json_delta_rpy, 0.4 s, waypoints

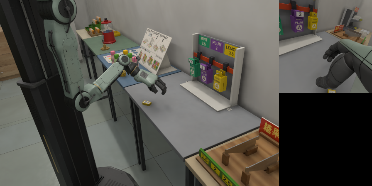R 304 384 89, 21 37 -91, 96 -24 12, 67, tips 20 13 149, 31 99 150, 9 99 150, -13 48 80. Base. Camera 808 -652 715, -45 75 -48, 88 47 -10

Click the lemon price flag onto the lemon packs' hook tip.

{"arm": {"position": {"x": -50.2, "y": -35.6, "z": -26.5}, "rotation": {"roll": -19.1, "pitch": 10.2, "yaw": 5.5}, "thumb": {"thumb_x": 0.1, "thumb_y": 0.2, "thumb_z": 0.0}, "index": {"index_x": 0.0, "index_y": 0.2, "index_z": 0.0}, "middle": {"middle_x": 0.0, "middle_y": 0.2, "middle_z": 0.0}, "ring": {"ring_x": 0.0, "ring_y": 0.0, "ring_z": 0.1}}, "base": {"forward": 0.2, "left": 0.0, "turn_left": 0.0}}
